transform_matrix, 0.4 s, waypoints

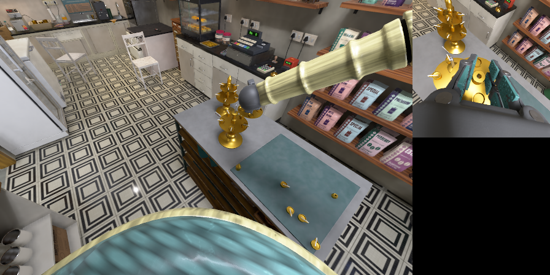R 784 69 1197, 79 2 -62, 2 -100 0, 28. Base. Camera 124 30 1642, 62 26 -74, 39 -92 0
matrix: 0.617 0.022 0.787 0.784 0.015 -1.000 0.016 0.069 0.787 0.002 -0.617 1.197; gripper: 0.028
base: 0.000 0.000 0.000

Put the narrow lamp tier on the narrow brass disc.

matrix: 0.613 0.012 0.790 0.822 0.006 -1.000 0.010 0.141 0.790 -0.001 -0.613 1.210; gripper: 0.000
